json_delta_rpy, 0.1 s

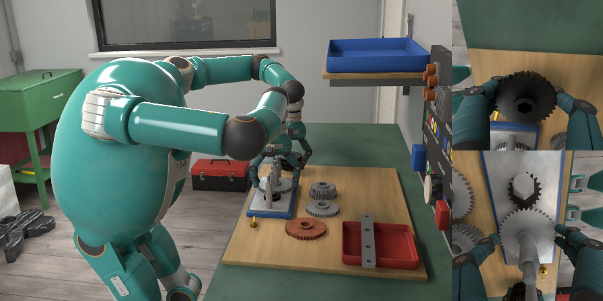R 400 17 54, -1 1 -100, -100 1 1, 91, tips 0 -55 145, 12 52 147, -12 53 147. L 425 200 34, -2 0 -100, 100 0 -2, 44, tips 0 33 145, 12 -27 146, -12 -29 146. Base. Camera 557 -1138 573, -23 91 -34, 97 23 -6

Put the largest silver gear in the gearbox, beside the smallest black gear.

{"right": {"position": {"x": 1.1, "y": -0.8, "z": 13.9}, "grip": 0.80, "thumb": {"thumb_x": 0.0, "thumb_y": -4.5, "thumb_z": 0.0}, "index": {"index_x": 0.0, "index_y": 4.6, "index_z": 0.0}, "middle": {"middle_x": 0.0, "middle_y": 4.5, "middle_z": 0.0}}, "left": {"grip": 0.23}}
